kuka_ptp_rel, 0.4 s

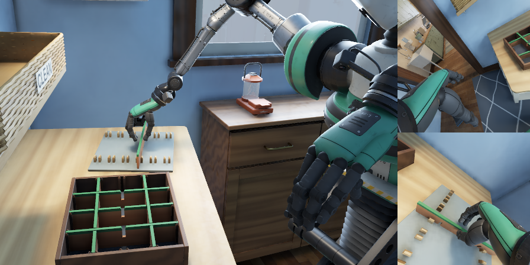R joints -8 125 -45 100 137 6 1, 385 -616 63, 4 -1 -100, 89 -45 4, 18, tips 15 30 124, 24 63 125, 7 63 126, -10 40 66, -21 39 60. L joints 95 69 -64 136 72 -91 63, 422 189 292, 0 -1 -100, -100 0 0, 96, tips 15 12 123, 21 -106 124, 4 -106 125, -13 -107 122, -28 -104 102. Torso joints 235. Camera 800 483 569, -46 -80 -38, -87 49 4

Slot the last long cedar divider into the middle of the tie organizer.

R: PTP_REL {A1 -4.12, A2 -1.75, A3 2.23, A4 -1.51, A5 0.34, A6 1.83, A7 -0.27}
R: GRIP(7.5)
R: SET_thumb({thumb_x 0.0, thumb_y 4.9, thumb_z 0.0})
R: SET_index({index_x -0.1, index_y -4.5, index_z 0.0})
R: SET_middle({middle_x 0.0, middle_y -6.4, middle_z 0.0})
